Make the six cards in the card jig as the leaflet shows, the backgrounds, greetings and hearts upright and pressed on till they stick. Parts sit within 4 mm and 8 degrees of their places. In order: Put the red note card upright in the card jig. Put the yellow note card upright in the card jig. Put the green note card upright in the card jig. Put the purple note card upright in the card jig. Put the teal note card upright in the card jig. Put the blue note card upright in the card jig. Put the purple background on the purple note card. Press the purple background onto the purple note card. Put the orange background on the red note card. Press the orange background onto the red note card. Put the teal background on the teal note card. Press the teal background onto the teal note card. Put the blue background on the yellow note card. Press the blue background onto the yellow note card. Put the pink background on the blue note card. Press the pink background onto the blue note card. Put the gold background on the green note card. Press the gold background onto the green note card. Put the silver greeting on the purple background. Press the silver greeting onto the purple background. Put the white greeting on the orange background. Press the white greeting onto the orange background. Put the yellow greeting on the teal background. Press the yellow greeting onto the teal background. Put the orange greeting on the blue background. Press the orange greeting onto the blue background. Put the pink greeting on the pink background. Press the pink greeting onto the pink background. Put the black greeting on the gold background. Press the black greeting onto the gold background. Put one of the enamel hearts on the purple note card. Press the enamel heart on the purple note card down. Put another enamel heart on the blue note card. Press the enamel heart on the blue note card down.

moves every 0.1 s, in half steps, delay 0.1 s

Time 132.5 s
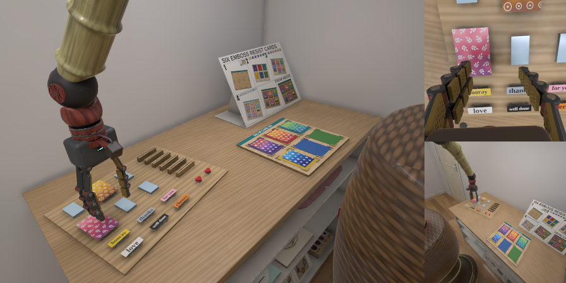C530 R431606364501600501556499583071e501463341

R475518486
R493504497
hold
hold
hold
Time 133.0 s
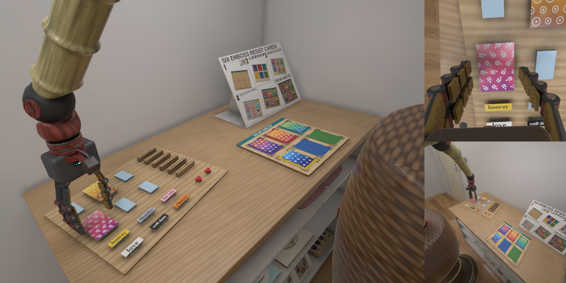C530 R426610362501600500556499583071e499467340

hold
R502496502
hold
R504494501
hold
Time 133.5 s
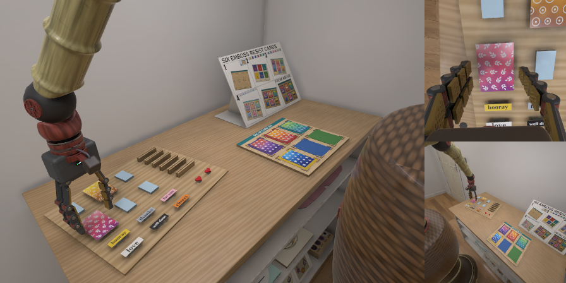C530 R426610362500600500556500583071e499467340

hold
hold
R504514499
R504528499
R506530501
R502516502498498500500
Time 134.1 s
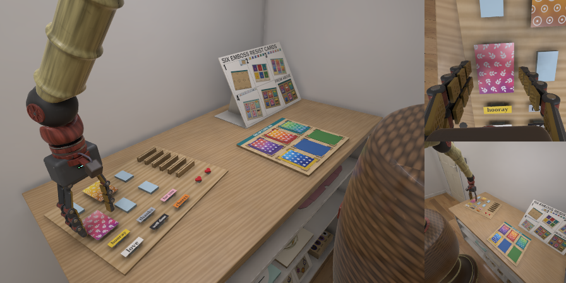C530 R426615362501600500556499583071e498471341

hold
R504498499500500500500
hold
hold
R502496500500500500486
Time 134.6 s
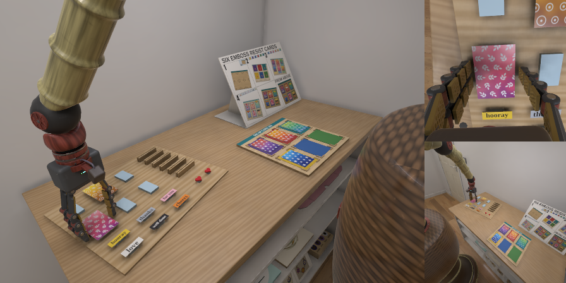C530 R426616362501600500556500583071e497472341

hold
hold
hold
hold
hold
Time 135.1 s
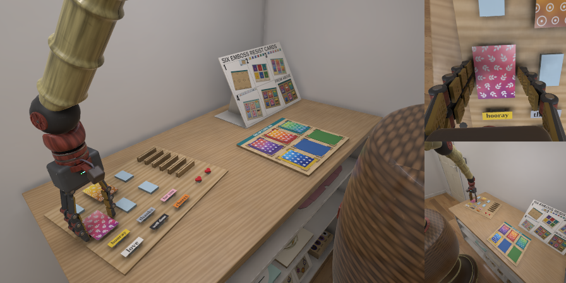C530 R426617362501600500556500583061e497472341

R506490501
R520464509
R536440518500500502496e530458507
R563444531500502502500
R589466543500504498500
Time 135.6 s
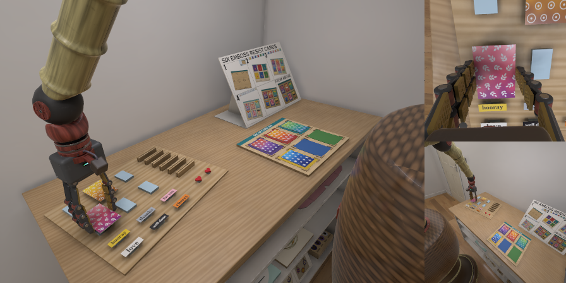C530 R431609365500600500556500583059e504462342

R596484550500504498500
R597496551500504498500
R598500549500504498500
R598498549500504498500
R598496549502504500500
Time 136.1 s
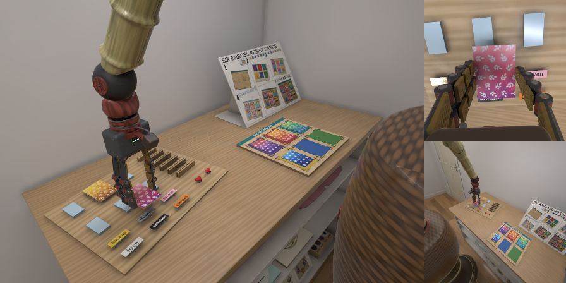C530 R456606378500600499559501581059e516453351

R600496549502504500500
R600496549502504498500
R598498549500504498500
R598498549500504498500
R599498551502504498500
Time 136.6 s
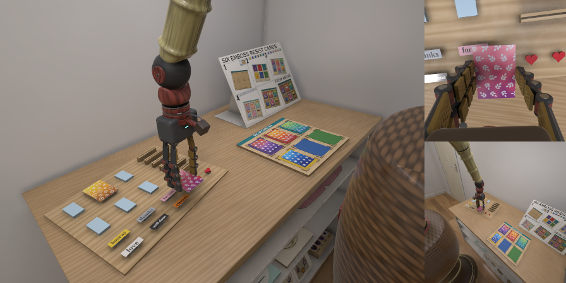C530 R483606391500600499562501579059e529447360

R598498549502504498500
R598496549502504500500
R598496549502504500500
R598498549500504498500
R599498551500504498500
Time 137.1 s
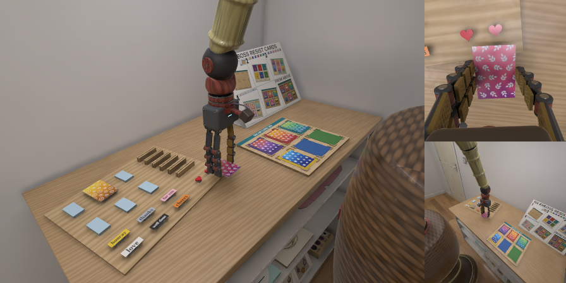C530 R509606404500600499565501576059e543444369

R599496551502504498500
R598496549502504498500
R598498549502504498500
R598498549502506498500
R596498550
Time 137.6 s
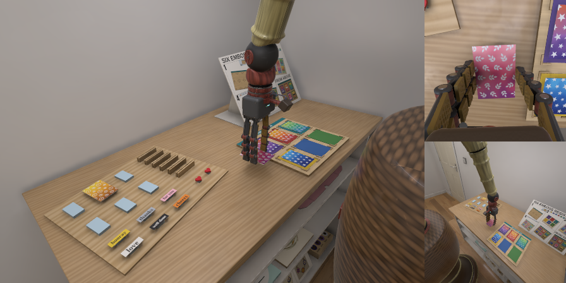C530 R535606417500600499567501574059e558443378

R597496551502504500500
R597496551502504500500
R598496549500504498500
R598498547500504498500
R596502548502504498500
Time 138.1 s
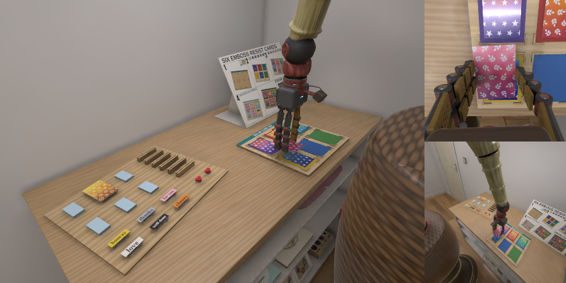C530 R561606431499600499570502571059e575444386

R592508548
R576522539
R556530528
R529522513
R507506505
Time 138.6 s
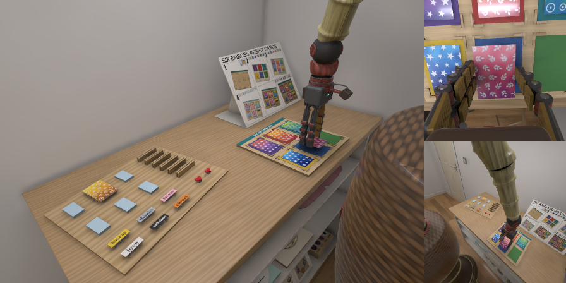C530 R581612441499600499571501570059e585450392

hold
R499496496
hold
hold
R498510498
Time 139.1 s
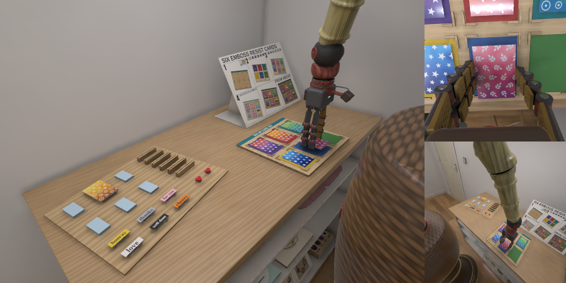C530 R581612441500600499571500570059e585450392

R496520499
R497520496
R499510496
R501504496
hold
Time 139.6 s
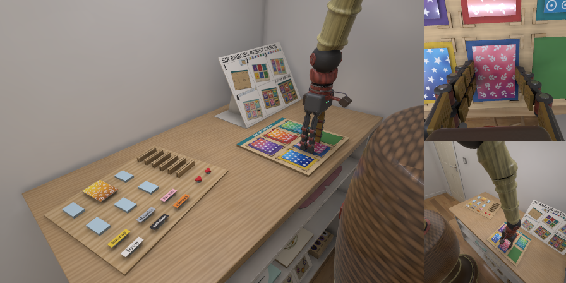C530 R580616441500600499571500570059e584454394

hold
R502498498500500500511
hold
hold
hold
hold
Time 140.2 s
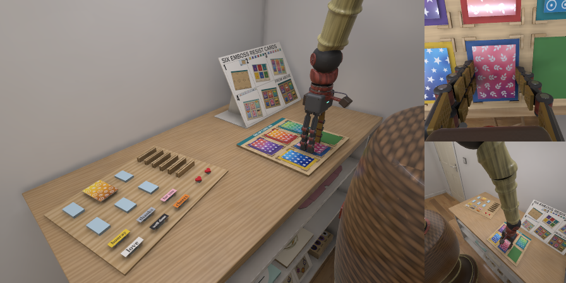C530 R581617442500600499571501570065e585454394

R499498496
hold
hold
R500492498
R500482498
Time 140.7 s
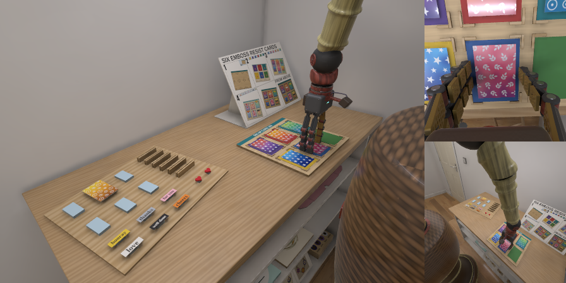C530 R580617441500600499571501570070e584454394

R517480513
R546488538
R551500544
R529504527
R505508503500500498500
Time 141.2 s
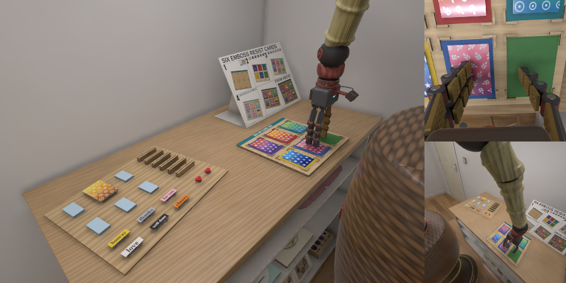C530 R588615449499600499571501570070e590455397

R497510494
R497508492
hold
hold
hold
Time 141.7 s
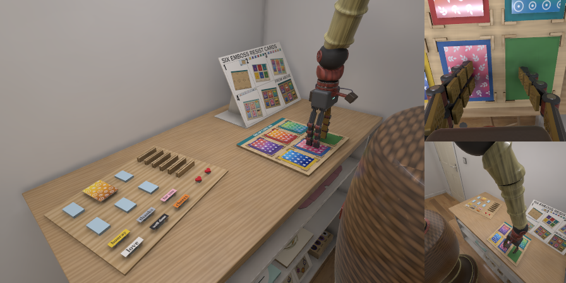C530 R588616449500600498571501570071e589456397

R502494498
R497478496
R480452491
R456430484
R426442473
